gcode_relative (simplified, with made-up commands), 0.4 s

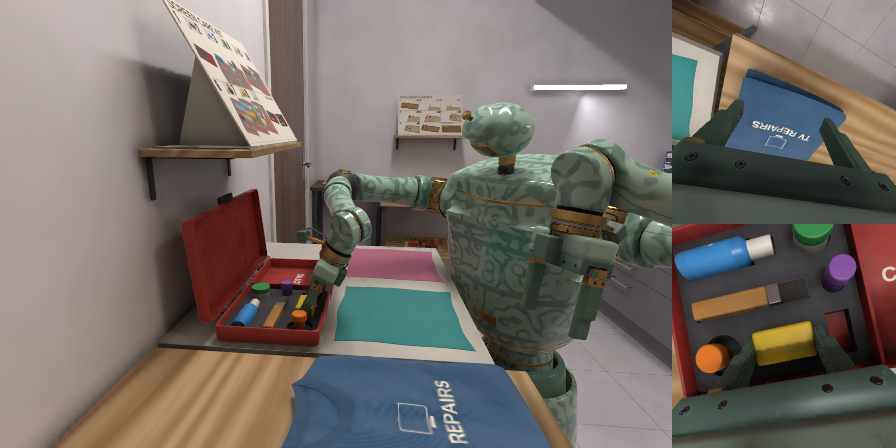R 636 -126 38, 38 -28 -88, -57 -82 2, 69. L 450 324 167, 20 2 -98, 38 92 9, 96. Base. Camera 969 608 427, -47 -85 -24, -87 49 1

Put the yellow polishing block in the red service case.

T1 G91 G1 X0.2 Y-0.2 Z-0.4 A0.0 B0.0 C0.0 S79.2
